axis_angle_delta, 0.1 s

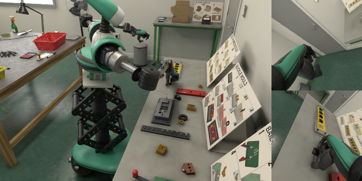R 469 -118 0, 0 1 -100, 73 69 1, 18, tips 17 23 106, 17 71 107, 6 43 73, -10 40 65, -21 39 59. L 442 468 129, 37 24 -90, -92 -4 -39, 14, tips 17 -27 106, 17 -67 108, 6 -44 74, -10 -40 66, -21 -39 60. Base. Camera -50 -1347 731, 19 84 -51, 98 -22 -1

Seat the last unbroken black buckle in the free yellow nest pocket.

right position: 0.0 0.0 -0.7; rotation: 0.13 -0.70 -0.70 0.1; gripper: 1.9; thumb: 0.0 0.0 0.0; index: 0.0 0.1 0.1; middle: 0.0 0.0 0.0; ring: 0.0 0.0 0.0; little: 0.0 0.0 0.1
left position: 0.0 0.0 0.0; gripper: 1.4; thumb: 0.0 0.0 0.0; index: 0.0 -0.1 0.0; middle: 0.0 0.0 -0.1; ring: 0.0 0.0 0.0; little: 0.0 0.0 0.0
